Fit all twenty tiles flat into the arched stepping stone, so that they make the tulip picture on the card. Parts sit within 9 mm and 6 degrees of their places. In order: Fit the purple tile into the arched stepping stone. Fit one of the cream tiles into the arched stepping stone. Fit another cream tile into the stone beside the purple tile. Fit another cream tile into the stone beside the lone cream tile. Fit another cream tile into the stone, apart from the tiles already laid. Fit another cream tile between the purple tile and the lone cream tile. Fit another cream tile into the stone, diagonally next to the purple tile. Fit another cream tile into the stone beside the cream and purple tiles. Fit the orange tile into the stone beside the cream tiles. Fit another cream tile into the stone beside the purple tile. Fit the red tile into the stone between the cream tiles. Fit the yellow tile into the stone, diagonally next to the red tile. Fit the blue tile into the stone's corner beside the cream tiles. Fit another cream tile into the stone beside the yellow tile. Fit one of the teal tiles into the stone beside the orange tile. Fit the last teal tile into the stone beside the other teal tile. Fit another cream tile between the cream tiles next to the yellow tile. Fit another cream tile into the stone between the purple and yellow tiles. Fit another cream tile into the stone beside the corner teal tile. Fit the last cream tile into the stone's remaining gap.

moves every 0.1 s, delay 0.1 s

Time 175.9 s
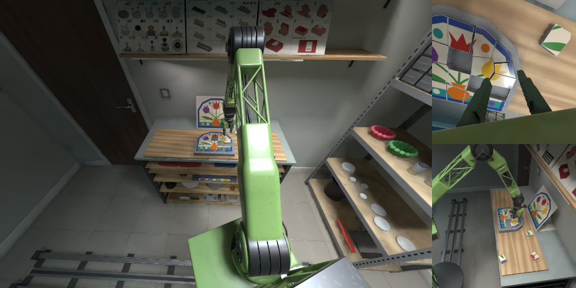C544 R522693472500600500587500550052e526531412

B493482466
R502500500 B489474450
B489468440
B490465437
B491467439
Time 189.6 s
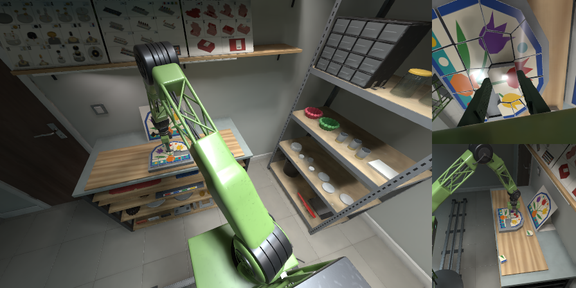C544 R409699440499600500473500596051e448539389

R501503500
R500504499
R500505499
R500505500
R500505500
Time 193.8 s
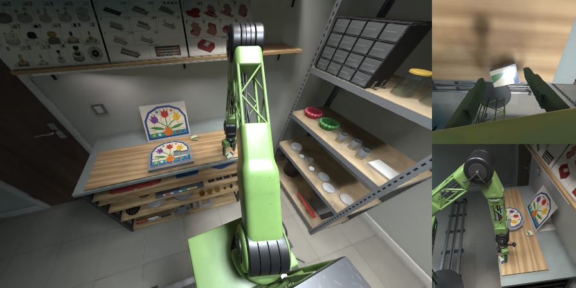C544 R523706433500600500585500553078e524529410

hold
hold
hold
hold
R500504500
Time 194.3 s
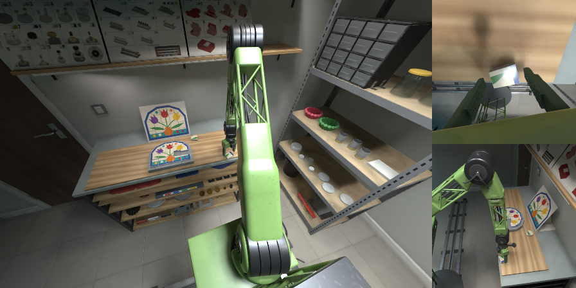C544 R523707433500600500585500552078e524530411

R499507500500500500490
R499509500
R500508500
R500507500
R500505500
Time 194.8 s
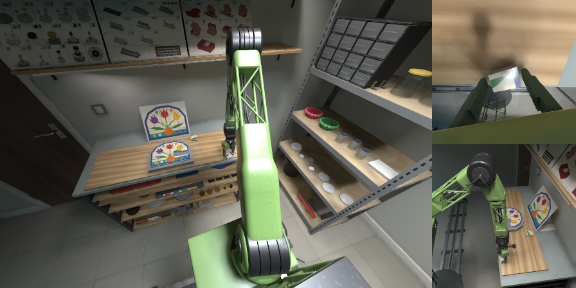C544 R523710433500600500585500552068e524533413

hold
hold
R500500500500500500480
hold
R500501500
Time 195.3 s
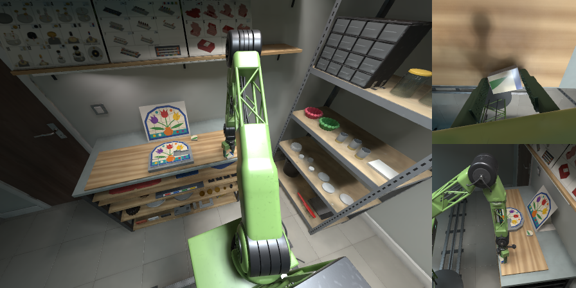C544 R523711433500600500585500552059e524534414

hold
hold
hold
R500494500
R499486500
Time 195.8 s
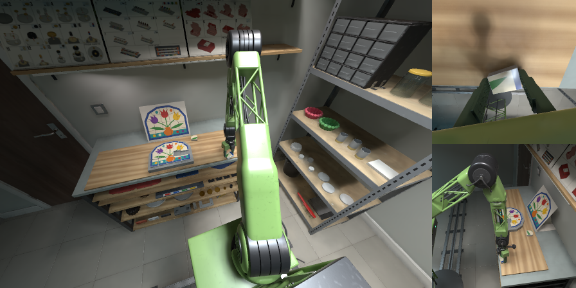C544 R523711433500600500585500552058e524534414

R495474500500501500500
R488466501500502500500
R471469500500504500500
R455479500500505500500
R445490501499505500500
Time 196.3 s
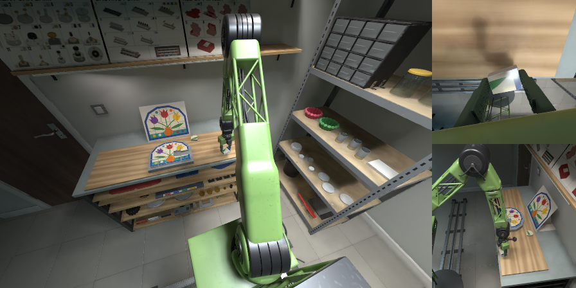C544 R510696433500600500588500548058e515521403

R444497500499505500500
R443500501500506500500
R442500501500506500500
R442499500500505501500
R443500500501505501500
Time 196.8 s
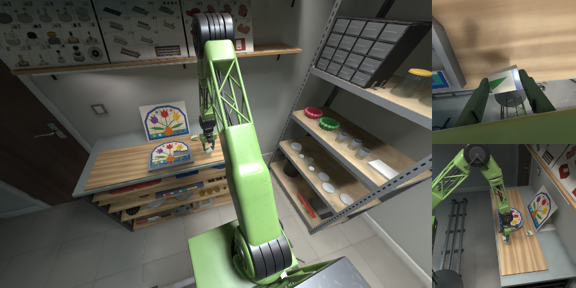C544 R479695433501600499592500538058e491522398

R443500501501505501500
R443500500500505500500
R444501501500506500500
R448503501500506500500
R459506500500504501500
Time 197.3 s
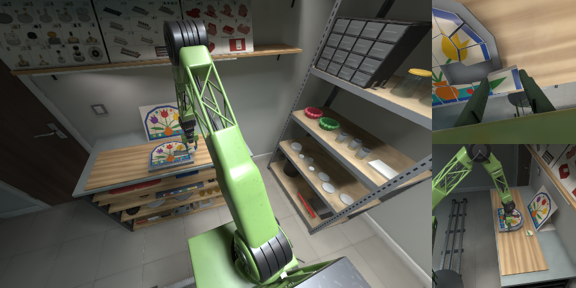C544 R448696433501600500596499528058e470527393

R472508500500503501500
R485508501
R494507500500501500500
hold
hold
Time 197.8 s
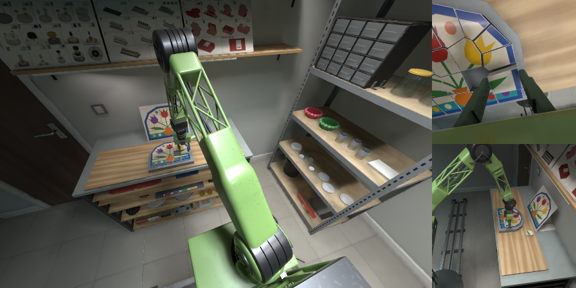C544 R440700433500600500597500525058e464531393

hold
R500500500
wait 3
R500500500
R500501501
R501503501
R501505500
R500505500
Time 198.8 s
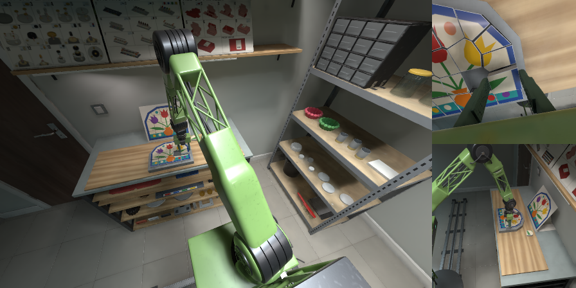C544 R440700434500600500597500525058e464531394

R500505500
R500505500
R500505500
R500505500
R500506500
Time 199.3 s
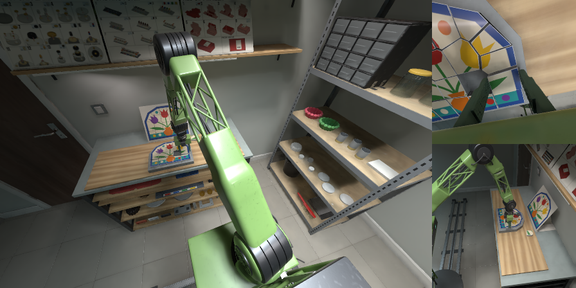C544 R440703434500600500597500525058e463533395

R500504500
R500502500
hold
hold
hold
R500500500500500500510
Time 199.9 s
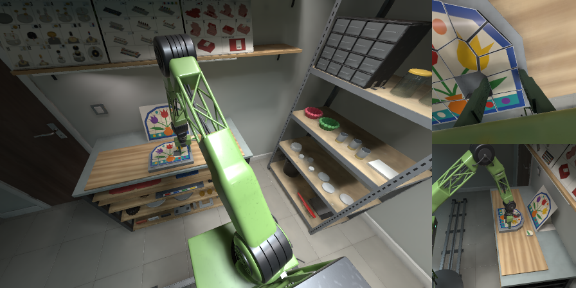C544 R440705434500600500597500525058e463535396

R500500500500500500507
hold
hold
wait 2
R500494501
R501488505
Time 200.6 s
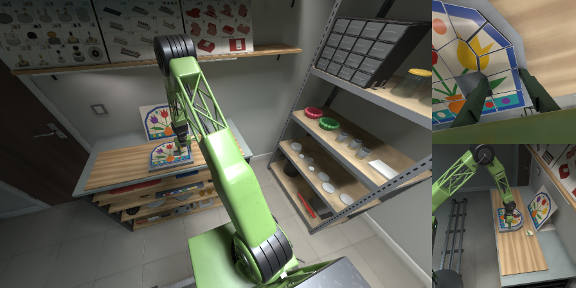C544 R440705434500600500597500525065e463534395

R504484517500501500500
R508486531500502500507
R511492544500503500500
R512497552500504500500
R513500555500505500500
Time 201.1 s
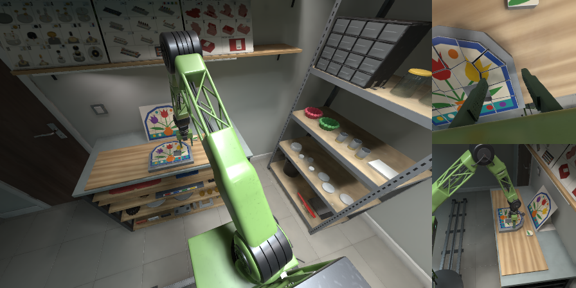C544 R443699446500600500597500522072e469533398

R513500555500505500500
R513503552500504500500
R511509548501504500500
R508516535501504500500
R505519520501503500500
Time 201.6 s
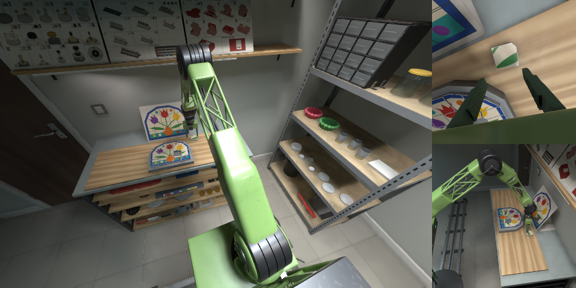C544 R450701477500600499599500513072e478548413

R502516508
R500509502
R500504500
hold
hold
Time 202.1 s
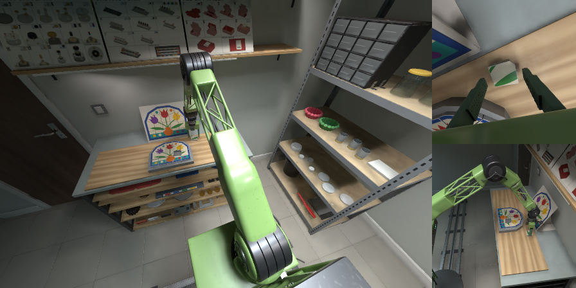C544 R451707481500600500599500511072e478552415

hold
hold
hold
R499503500500501500500
R499506500500501501490
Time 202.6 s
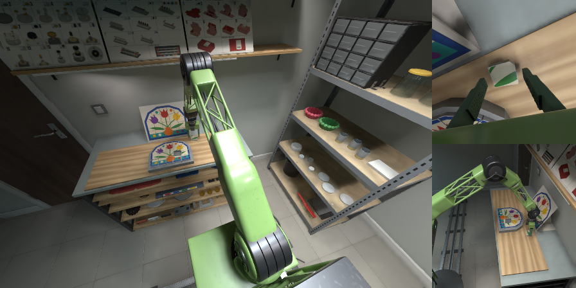C544 R451707481500600500599500511072e477552416

R500507501
R500506501500500500500
R500505500
R500504500
R500502500
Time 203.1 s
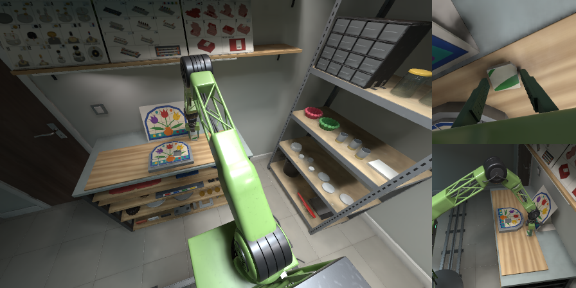C544 R451711481500600500599500511062e477554417

hold
R500501500500500500480
hold
R500500500
hold
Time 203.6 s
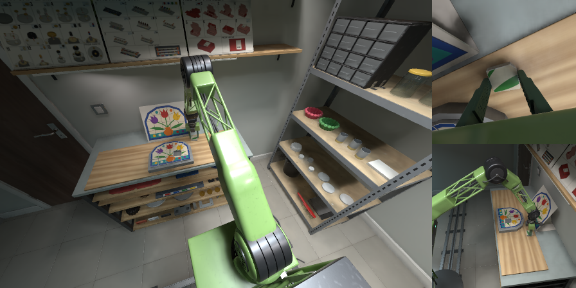C544 R451711481500600500599500511054e477555417

hold
hold
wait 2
R500494500
R500486499
R498473495
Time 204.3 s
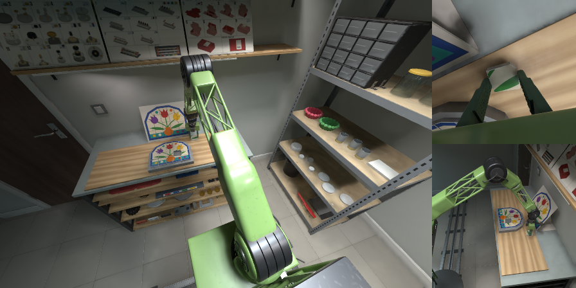C544 R451708481500600500599500511053e477553416

R494465489500499500500
R487470474500498500500
R480480460500498500500
R476490452499498500500
R475496449499498500500
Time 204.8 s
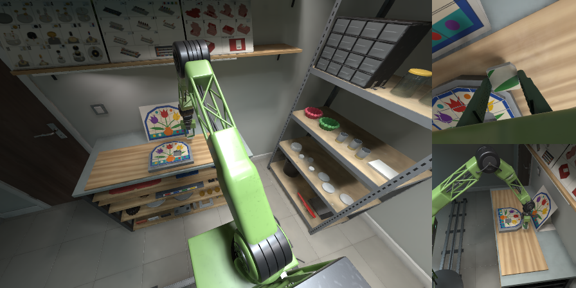C544 R443695465500600500599500514053e473538404

R474500450499498500500
R474500450500498500500
R475500451500498500500
R477502453499497500500
R482506463
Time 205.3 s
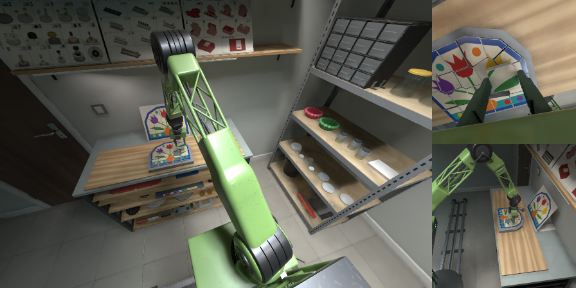C544 R431695440500600501599500517053e462532393

R487509475499499500500
R493508487500499500500
R497507495
R500503499
hold
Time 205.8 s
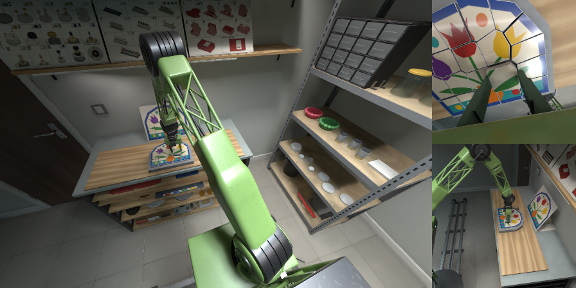C544 R426699430500600500598500519053e455532388

hold
hold
R500500500
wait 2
R500501500
R500502500
R500503500
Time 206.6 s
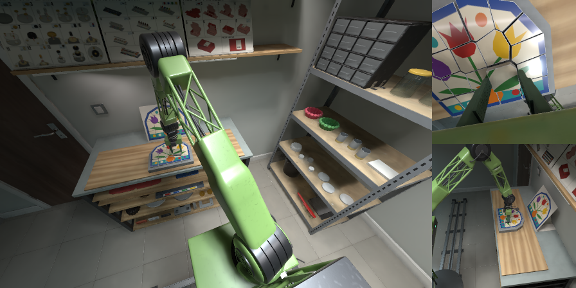C544 R426700430500600500598500519053e455532389

R500504500
R500505500
R500505500
R500505500
R500504500
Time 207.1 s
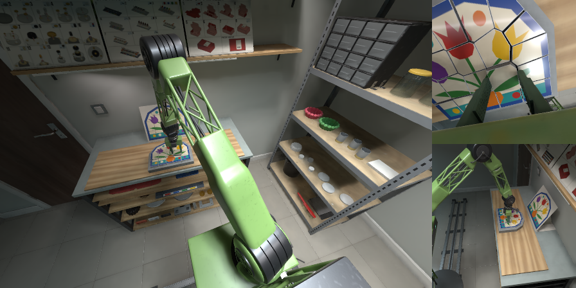C544 R426702430500600500598500519053e454534390

R500503500
R500502500
hold
hold
hold
R500500500500500500510
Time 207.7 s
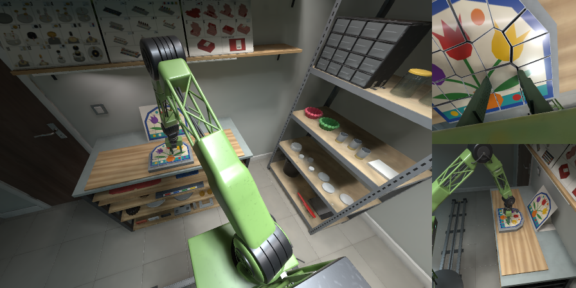C544 R426704430500600500598500519053e454535390

R500500500500500500504
hold
hold
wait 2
R500494500
R500485499
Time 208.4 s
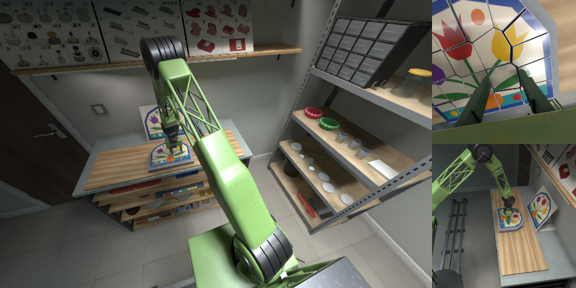C544 R426704430500600500598500519057e454535390

R500471497
R498460494500500500540
R495452488500500500540
R493448480500500500540
R491449475500500500538
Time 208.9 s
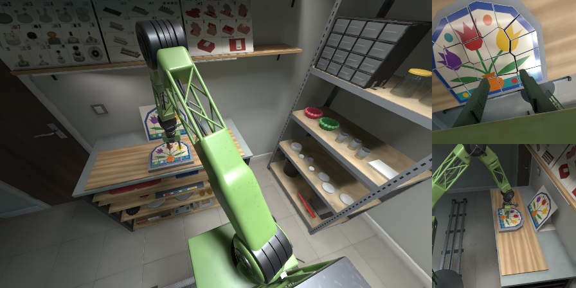C544 R424684426500600500598500519072e459518377

R490454473
R492463477
R494473483
R496484490
R498492495
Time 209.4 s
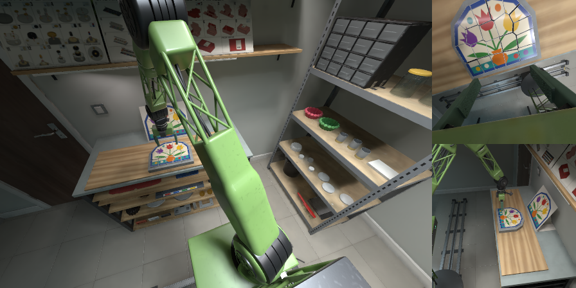C544 R420664415499600501598500519104e462506363

R499497498
hold
hold
hold
hold
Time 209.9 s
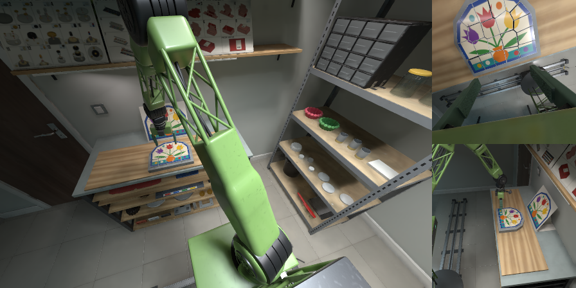C544 R420662414500600500598500519104e463504361

hold
hold
hold
hold
hold
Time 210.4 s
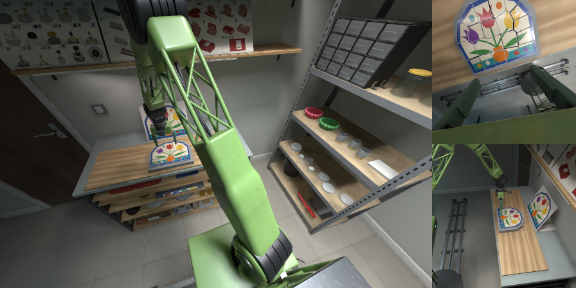C544 R420662414500600500598500519104e463504361

done
